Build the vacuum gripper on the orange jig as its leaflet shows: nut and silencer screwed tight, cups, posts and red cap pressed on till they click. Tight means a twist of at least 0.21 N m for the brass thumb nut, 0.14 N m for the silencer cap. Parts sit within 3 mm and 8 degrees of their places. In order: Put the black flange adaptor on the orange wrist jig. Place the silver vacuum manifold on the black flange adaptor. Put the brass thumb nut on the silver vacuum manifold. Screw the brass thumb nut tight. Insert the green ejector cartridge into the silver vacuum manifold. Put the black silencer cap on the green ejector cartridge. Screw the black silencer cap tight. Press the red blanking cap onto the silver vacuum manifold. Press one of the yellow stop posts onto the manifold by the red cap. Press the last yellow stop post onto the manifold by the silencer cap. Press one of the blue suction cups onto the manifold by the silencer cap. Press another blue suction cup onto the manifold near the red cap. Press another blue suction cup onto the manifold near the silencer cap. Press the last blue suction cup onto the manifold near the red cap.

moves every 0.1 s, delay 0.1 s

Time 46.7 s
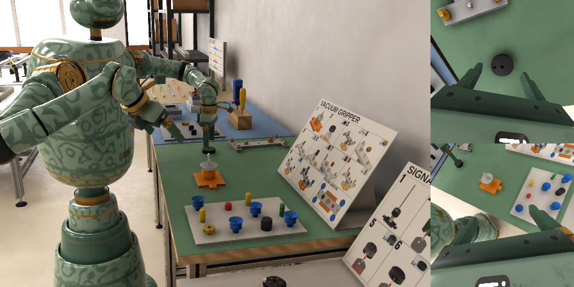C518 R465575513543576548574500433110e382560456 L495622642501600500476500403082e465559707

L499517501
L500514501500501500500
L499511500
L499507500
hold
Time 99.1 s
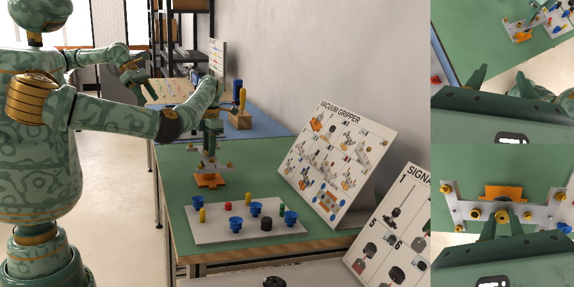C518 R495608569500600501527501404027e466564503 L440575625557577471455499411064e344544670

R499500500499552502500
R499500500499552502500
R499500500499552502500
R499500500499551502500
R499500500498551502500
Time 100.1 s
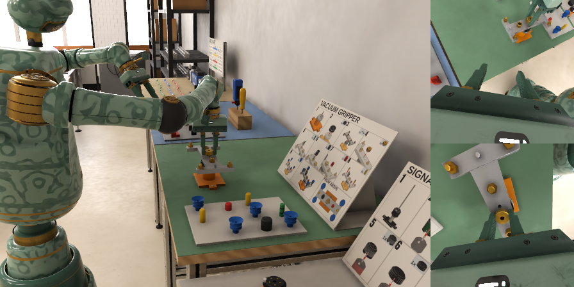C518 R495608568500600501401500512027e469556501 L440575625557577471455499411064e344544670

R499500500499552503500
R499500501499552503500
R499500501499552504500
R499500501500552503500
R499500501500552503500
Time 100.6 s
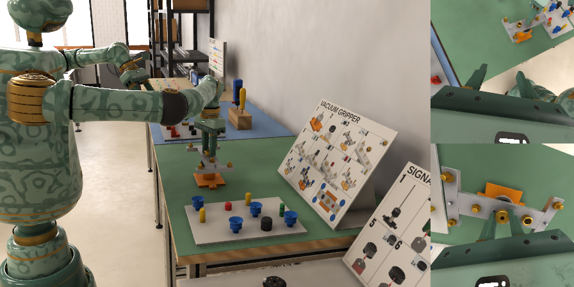C518 R495608568500600501455499589027e469551501 L440575625557577471455499411064e344544670

R499500501500551503500
R499500501500551502500
R499500501499552502500
R499500501499552502500
R499500500499551502500
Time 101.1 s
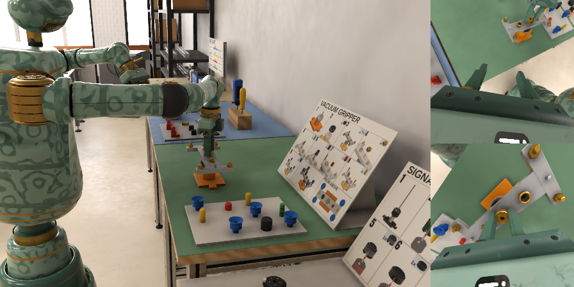C518 R495608568499600501540499592027e470547501 L440575625557577471455500411064e344544670

R499500500499536501500
R499500500499515501500
hold
hold
R499500500500500501514
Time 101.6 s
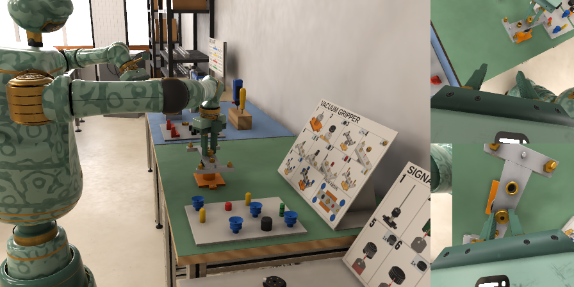C518 R495608568499600502575499567027e470545500 L440575625557577471455499411064e344544670

R499500500500500501512
hold
R500499500499499500500
R500499500500493500500
R499499500501474499500
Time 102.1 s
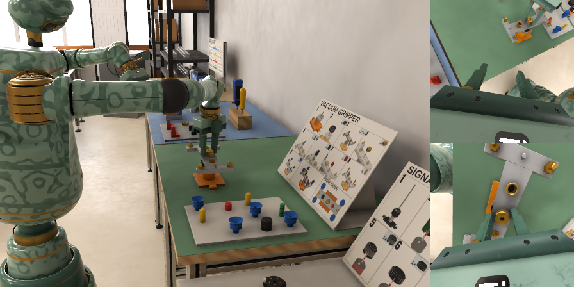C518 R495608569498600502574500568039e470545501 L440575625557577471455499411064e344544670

R499500499501456498500
R500500499501449498500
R500499499501449498500
R500499499501449498500
R500500500501449498500
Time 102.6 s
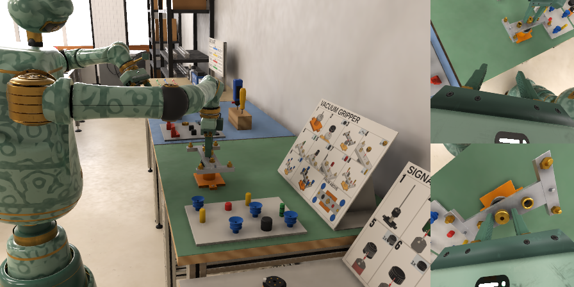C518 R495608569499600502499498600039e470549500 L440575625557577471455499411064e344544670

R500500500501449498500
R500499500501448498500
R500500500501448498500
R500500500501448498500
R500500499501448498500
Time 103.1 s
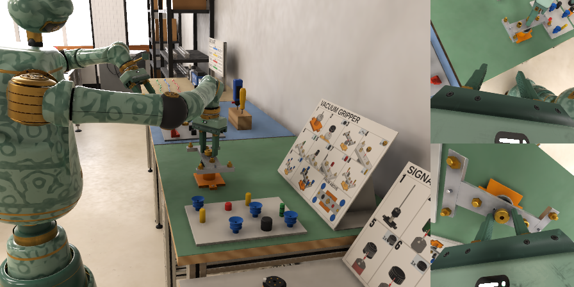C518 R495608569500600502416499554039e469554500 L440575625557577471455499411064e344544670

R500499499501449498500
R500500500501449498500
R499500500501448498500
R499499500501448498500
R500499500501448498500
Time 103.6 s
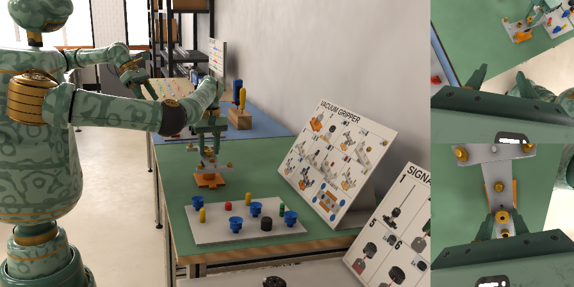C518 R495608569500600503408501461039e468559500 L440575625557577471455499411064e344544670

R500500500501448498500
R499500500501449498500
R499499500501448498500
R500500499501448498500
R500500499501449498500
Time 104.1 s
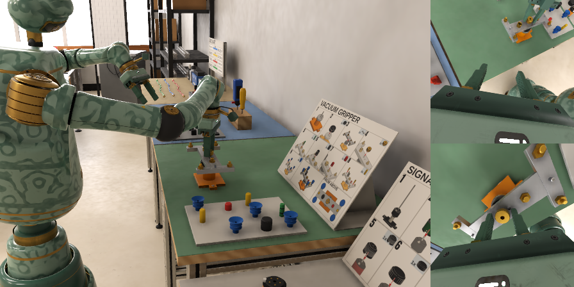C518 R495608569499600503482502402039e467563501 L440575625557577471455499411064e344544670

R500500500501449498500
R500500500502448498500
R499499500502449498500
R499499499501449498500
R500500500501448498500
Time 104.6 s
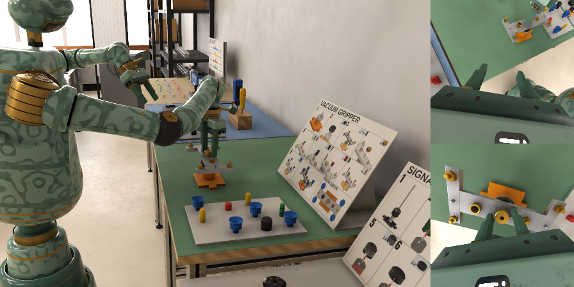C518 R495608569499600503571503430039e465567502 L440575625557577471455499411064e344544670

R500500500501448498500
R500500499501455498500
R499499499501474499500
hold
R500499500
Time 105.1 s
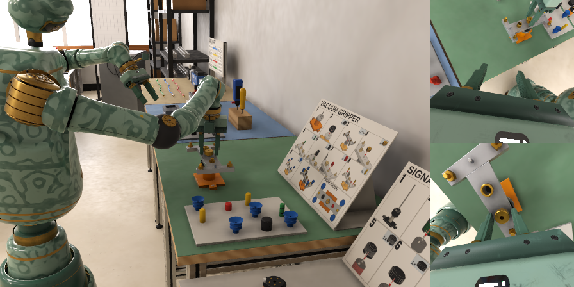C518 R495608569498600503600502495039e464569504 L440575625557577471455499411064e344544670

hold
R500500500500500500461
hold
hold
hold
R500500500499507500500
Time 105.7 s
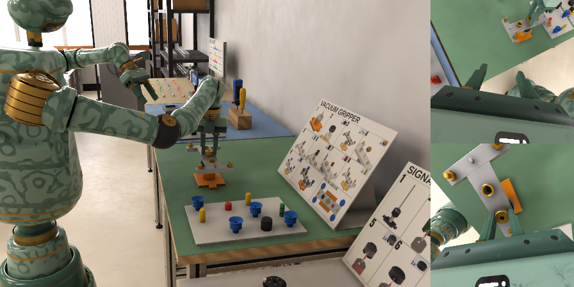C518 R495608569498600503600502495027e464569504 L440575625557577471455499411064e344544670

R500500500499526501500
R500500500499544502500
R500500500499551503500
R500500500499552504500
R500500500499552504500
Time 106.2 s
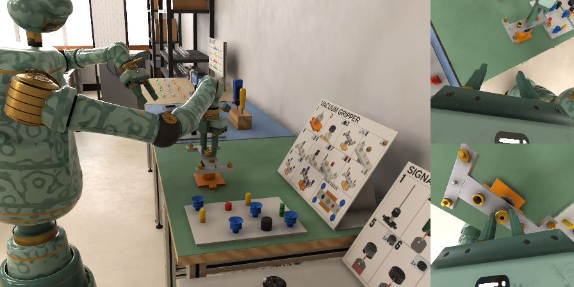C518 R495608569500600502582501443027e465567503 L440575625557577471455500411064e344544670

R500500500499552504500
R500500500500553504500
R500500500500552503500
R500500500500552503500
R499500500499552503500
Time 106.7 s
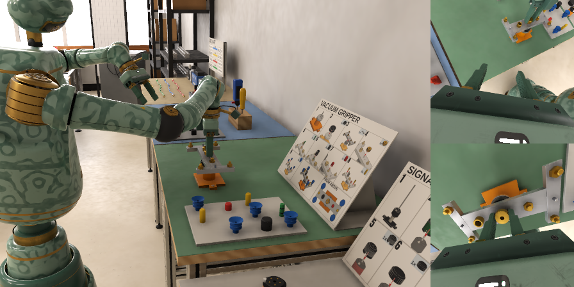C518 R495608569499600502498502400027e466563502 L440575625557577471455499411064e344544670

R499500500499552503500
R499500500499552502500
R499500500499552502500
R499500500498551503500
R499500500498551504500
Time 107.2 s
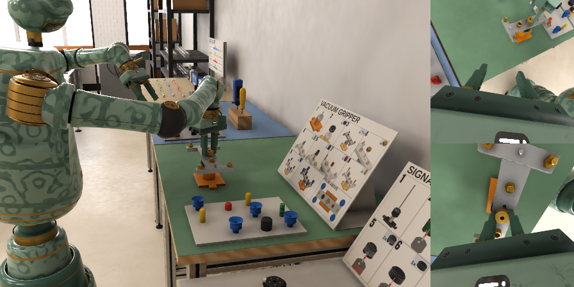C518 R495608569500600504411501455027e468559500 L440575625557577471455499411064e344544670

R499500501498552504500
R499500501498552504500
R499500501499552504500
R499500501499552504500
R499500501499552504500
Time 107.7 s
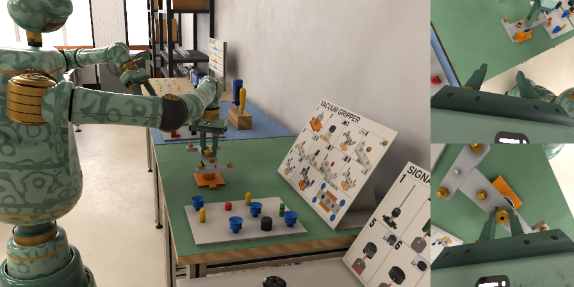C518 R495608569500600503408499540027e469555499 L440575625557577471455500411064e344544670

R499500501499551504500
R499500501500552504500
R499500501500552503500
R499500501500552503500
R499500501500552503500
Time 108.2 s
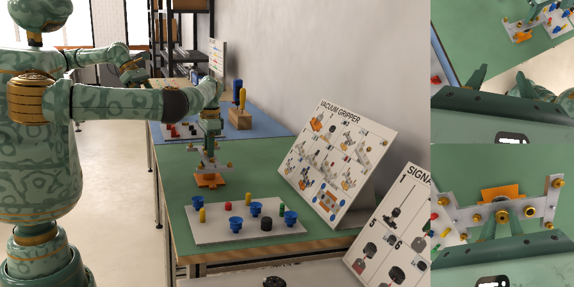C518 R495608568500600502483498598027e470550500 L440575625557577471455499411064e344544670

R499500501500551503500
R499500501500552503500
R499500501499546502500
R499500501499526501500
R499500501500507501500
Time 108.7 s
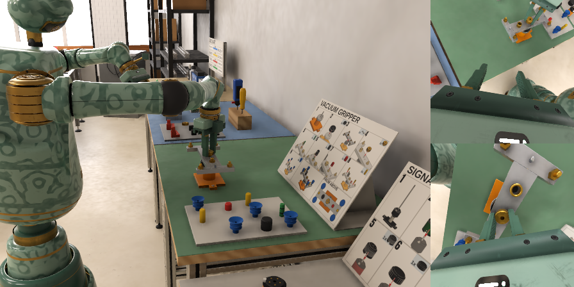C518 R495608568499600502570499571027e470545500 L440575625557577471455500411064e344544670

hold
hold
R500500500500500500500
hold
hold
hold
R500500500500500500500
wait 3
R500500500500500500515
R499500500500499500512
